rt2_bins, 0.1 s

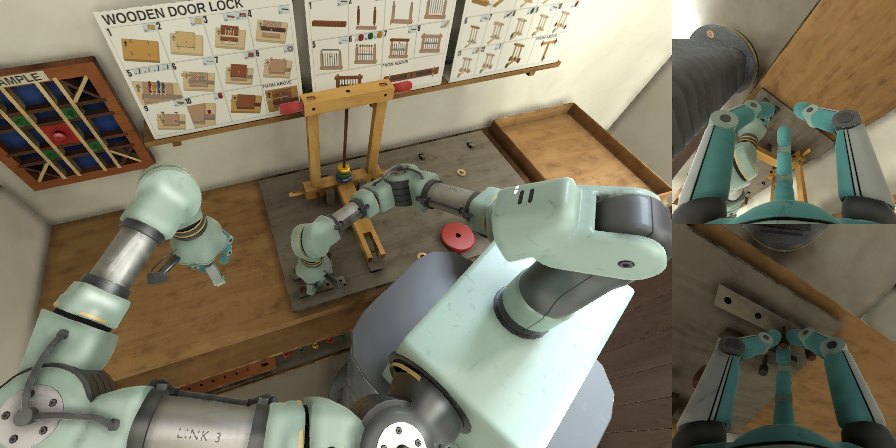R 414 26 871, 0 0 -100, 43 90 0, 9, tips 0 -13 146, 11 6 146, -11 6 146. L 470 229 1165, 1 0 -100, 71 71 1, 28, tips 0 22 146, 19 -11 146, -19 -11 146. Base. Camera 85 274 1780, 40 -40 -83, -69 -72 2

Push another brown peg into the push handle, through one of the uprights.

0 127 128 132 128 128 128 255 128 128 128 128 128 128 128 128 128 128 128 128 128 128 128 206 128 128 128 128 128 128 128 128 128 128 128 128
